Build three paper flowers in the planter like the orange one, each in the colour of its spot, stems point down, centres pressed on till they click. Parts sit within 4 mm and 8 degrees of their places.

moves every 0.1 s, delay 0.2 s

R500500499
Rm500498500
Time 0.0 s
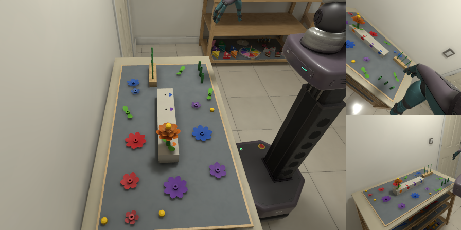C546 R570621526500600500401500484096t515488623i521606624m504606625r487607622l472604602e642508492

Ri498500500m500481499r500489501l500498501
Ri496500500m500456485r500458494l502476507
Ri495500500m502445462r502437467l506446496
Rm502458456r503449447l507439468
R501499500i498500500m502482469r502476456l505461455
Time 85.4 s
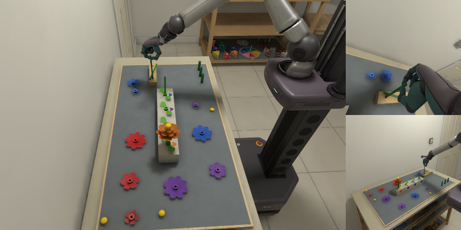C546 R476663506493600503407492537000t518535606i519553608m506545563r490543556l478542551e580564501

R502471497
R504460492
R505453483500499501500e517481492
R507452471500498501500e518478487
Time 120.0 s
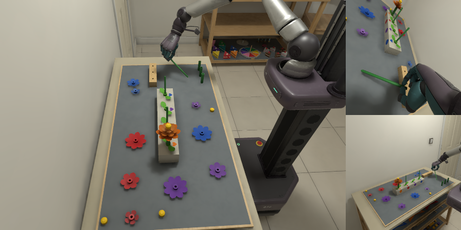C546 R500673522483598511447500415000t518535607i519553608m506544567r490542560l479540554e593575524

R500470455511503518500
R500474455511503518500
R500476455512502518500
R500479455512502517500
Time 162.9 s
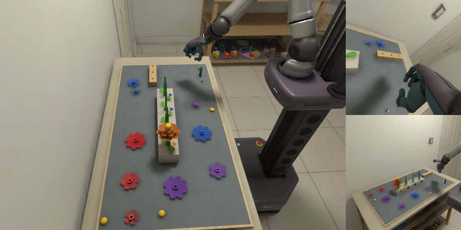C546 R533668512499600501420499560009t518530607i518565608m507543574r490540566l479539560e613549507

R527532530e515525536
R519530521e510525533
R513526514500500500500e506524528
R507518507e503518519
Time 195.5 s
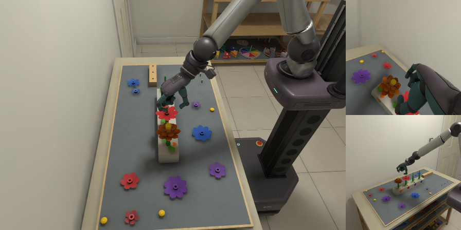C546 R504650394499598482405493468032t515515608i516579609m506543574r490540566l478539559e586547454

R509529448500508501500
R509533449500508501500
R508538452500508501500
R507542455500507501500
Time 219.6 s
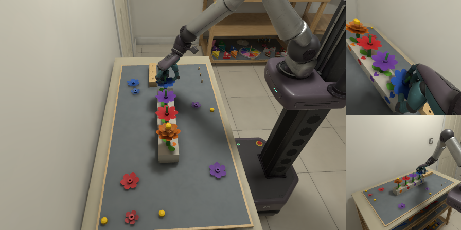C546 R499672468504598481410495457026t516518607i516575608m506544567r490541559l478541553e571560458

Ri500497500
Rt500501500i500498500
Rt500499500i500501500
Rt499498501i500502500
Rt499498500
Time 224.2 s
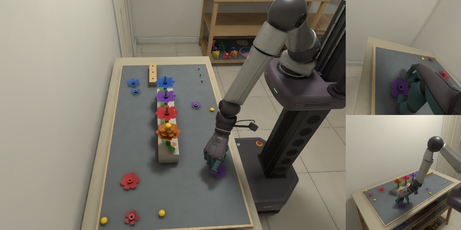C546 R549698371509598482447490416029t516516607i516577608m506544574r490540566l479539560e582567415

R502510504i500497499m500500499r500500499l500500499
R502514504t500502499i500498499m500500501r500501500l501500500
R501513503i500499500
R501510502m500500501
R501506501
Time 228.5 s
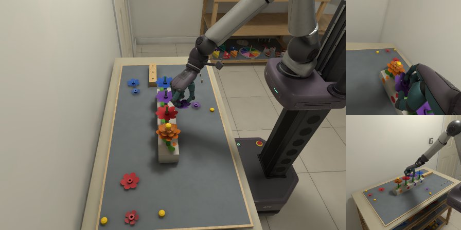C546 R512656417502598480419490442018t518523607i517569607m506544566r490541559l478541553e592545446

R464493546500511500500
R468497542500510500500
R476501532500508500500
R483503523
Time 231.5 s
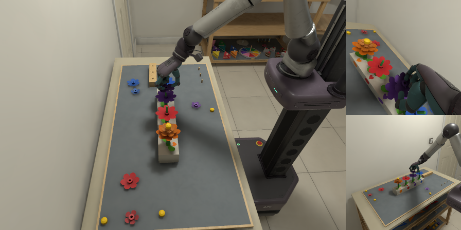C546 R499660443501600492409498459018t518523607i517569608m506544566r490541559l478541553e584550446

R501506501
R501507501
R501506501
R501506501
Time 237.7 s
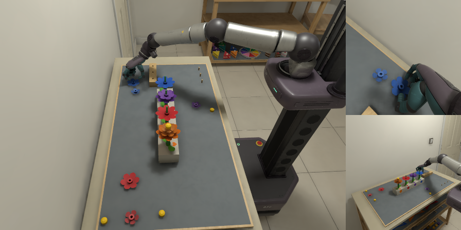C546 R453698506496598481405490471026t516518607i516575607m506543574r490540566l479539559e551616486

R502499500
hold
R502503500500501501500
R502508500
R502513499500501501500
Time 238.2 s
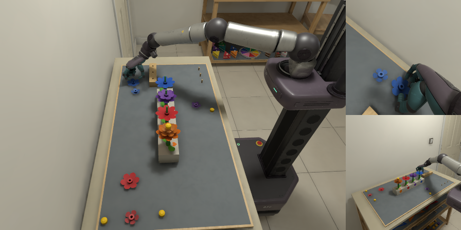C546 R453698506496598481405490471026t516518607i516575607m506543574r490540566l479539559e551615486

R501514499
R501512500
R501507500
R502504500
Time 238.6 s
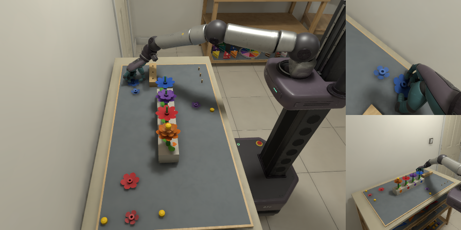C546 R453703505495598481405489472026t516518607i516575607m506543574r490540566l479539559e551619487

hold
hold
Rt500505500i500495500
hold
Ri501495500
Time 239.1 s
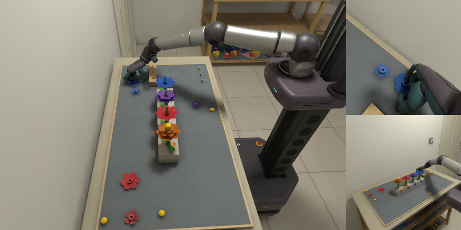C546 R453704506495598481405489472025t516519606i516574607m506543574r490540566l479539559e551619487

Ri500498500
Rt500499500m500500499
Rt500500499i500497499m500500497r500500497l500500498
hold
R501499500t500502500i500496499m500500497r500500497l500500497
Rt500503500m500500497r500500497
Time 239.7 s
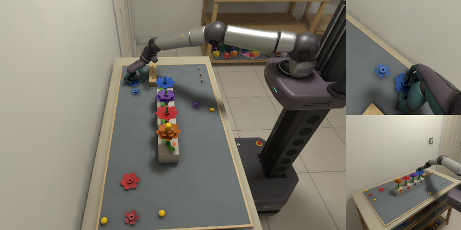C546 R453704506495598481405489472020t516522606i517570608m506544573r490540565l479539559e551619487

Rm500500497r500500497l500500498
Rm500500497l500501498
R501498500m500500497r500501498
R501497499
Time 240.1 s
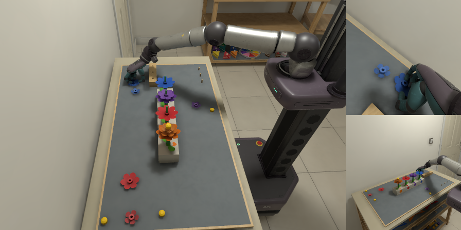C546 R453704506495598481405489472019t517523606i517569607m506544568r490540561l479540555e551619487

R501495499
R501492499
R503484498
R505475496i500497499l500500499e500474495
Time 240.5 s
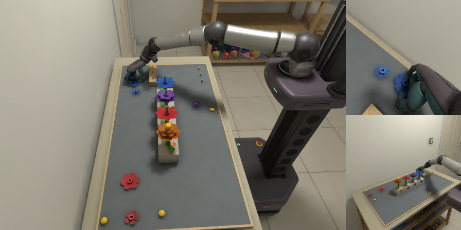C546 R453703506495598481405489472018t517523606i517569607m506544566r490541560l478540554e551619487

R509465490m500500501e501459489
R516461484500499500500i500497500l501500500e503449485
R522457477500498500500r499500501
R527456473500497499500m500500501l500500501
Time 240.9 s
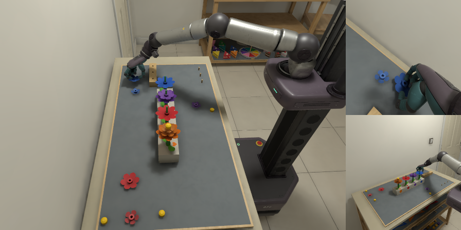C546 R456692503494598480405489472018t517523606i517569607m506544567r490541559l479540554e551604483

R530457469500497499500
R532459467500496499500
R533461466500496500500
R534462466500496500500t500502499
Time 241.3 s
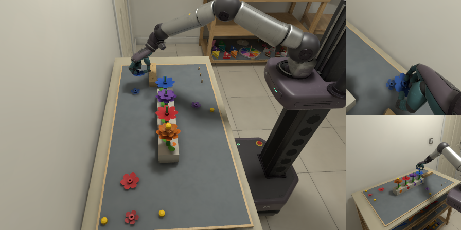C546 R466677492495598481406489469018t517523606i517568608m506544568r490541560l478540555e556583474

R534464465500497499500i501496498m500500499r500501499
R534467465500496499500l501500499
R532471467
R529476471499497499500
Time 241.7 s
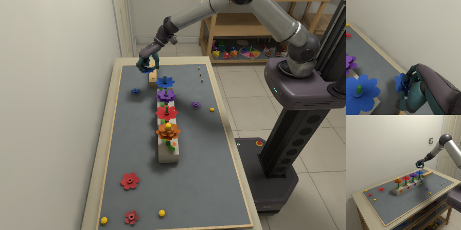C546 R478664480496598481407489465017t517524607i517569608m506544567r490542560l478540554e566566465

R523482477499497499500
R517488483
R512493488i500497499e511490498
R509496492500499500500t500501499
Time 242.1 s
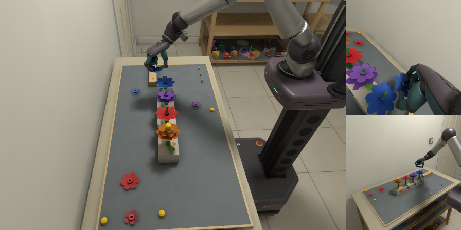C546 R487657470497598480408490462017t517524607i517568608m506544567r490542559l479540554e574557460

R507498495l500500501
R504500497m500500501r500500501
hold
R501501500
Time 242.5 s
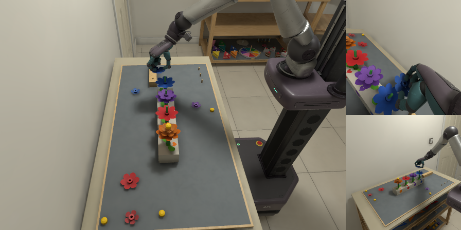C546 R489656468497598480409490461017t517524607i517568608m506544567r490542560l478540554e576555460

hold
hold
hold
hold
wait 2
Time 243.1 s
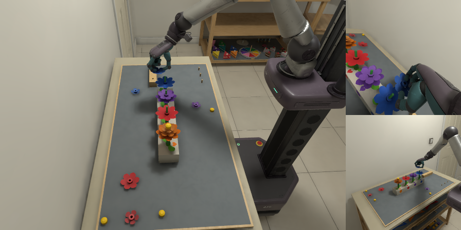C546 R489656468498598480409490461017t517524607i517568608m506544568r490542560l478540555e576555460

hold
hold
R501499501
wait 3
R509503500502500500500
R516505499505499499500
R521507499506499499500
R520506498506499499500
R516506499504499499500
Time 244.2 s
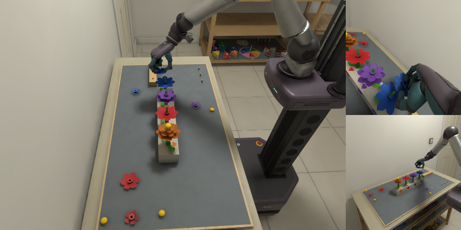C546 R492658468498599483409492460017t517524607i517568608m506544568r490542560l478540555e578553459

R509504500
R504502500
R502501500
hold
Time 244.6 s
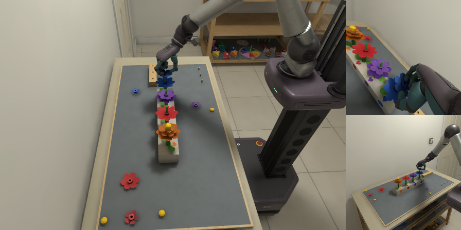C546 R497660468499599488409494459017t517524607i517568608m506544568r490542560l478540555e579552458

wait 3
R500501501
R500503501
R501505500
R501506500
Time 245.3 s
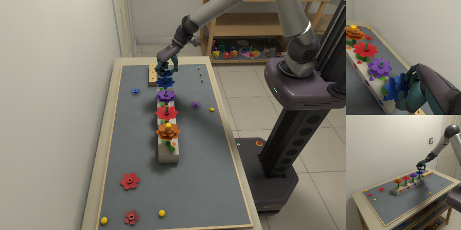C546 R497660468499599488409494459017t517524607i517568608m506544568r490542560l478540555e579552458

R501506500
R501506501
R501506501
R501506501
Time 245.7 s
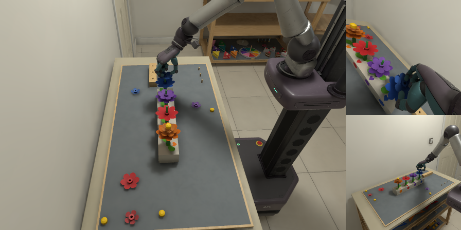C546 R497662467500599488409495459017t517524607i517568608m506544568r490542560l478540555e578553459

R501506500
R501506500
R502506500
R502506500
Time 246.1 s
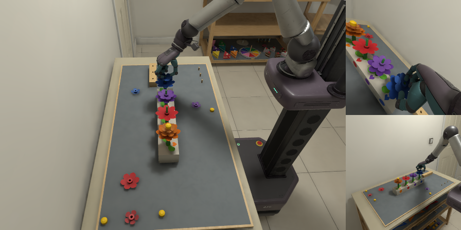C546 R497665468500599488409495459017t517524606i517568608m506544568r490542560l478540555e576554459

R501506500
R501507500
R501505500
hold
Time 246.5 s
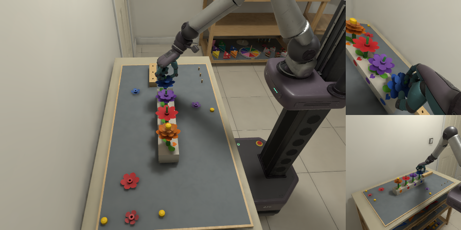C546 R497668467499599488409494459017t517524606i517568608m506544568r490542560l478540555e575555459

hold
Rt499501499
Rt499500500i500499500
Rt500499500i500501500
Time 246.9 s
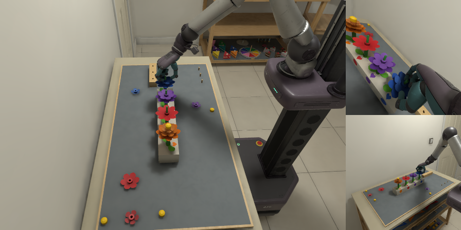C546 R497669467500599488409494459017t517524606i517568608m506544568r490542560l478540555e575556460

Rt500498500i500502500
Rt500497500i500503500
hold
Rt500499500i500503500m500500502r500500502l500500501
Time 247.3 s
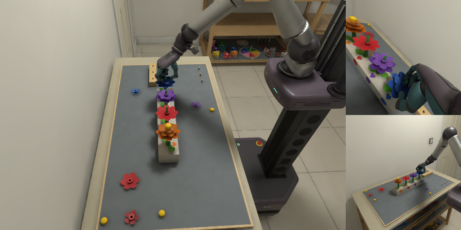C546 R497669467500599488409494459020t517522607i517570608m506544568r490542560l478540555e575556460

Rm500500504r500499503l501499503
Rm500500505r500498503l501498503
R501497501m500500504r500499503l501499503
R501494501
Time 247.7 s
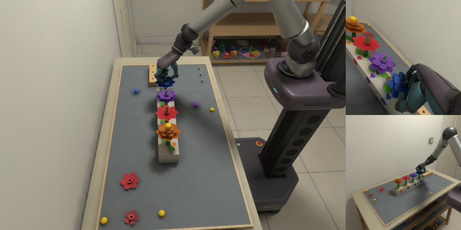C546 R497669467499599488409494459023t517520607i517573608m506543572r490541563l479539557e575556460

R501486500r500500502
R501477500l500500501
R499470501501501500500
R495467503501502500500
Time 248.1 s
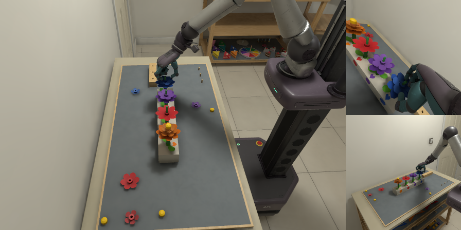C546 R497666467499599488409494459023t517520607i517573608m506543574r490540565l479539559e576555459

R487474507501505500500
R476484512502508500500
R466499517503511500500m500500501
R458511520504513500500
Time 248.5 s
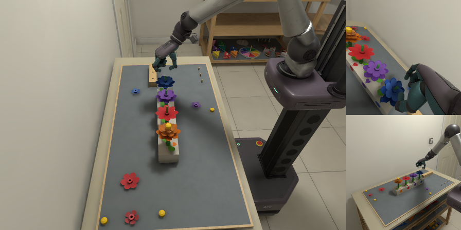C546 R494655469499599489408495462023t517520607i517573608m506543574r490540566l479539560e580551457

R455522522504515499500
R454530523504515499500
R457536522504515500500
R459541520504514500500
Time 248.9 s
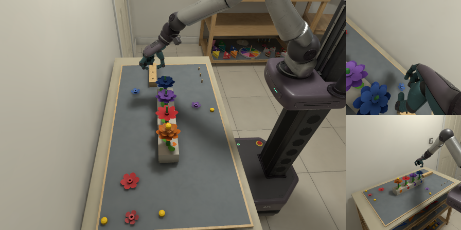C546 R479660476499600494403498478023t517520607i517573608m506543575r490540566l479539560e572559454

R463544518503512500500
R467548517503511500500
R473548514502509500500e475550505
R480547512502507500500e480546506
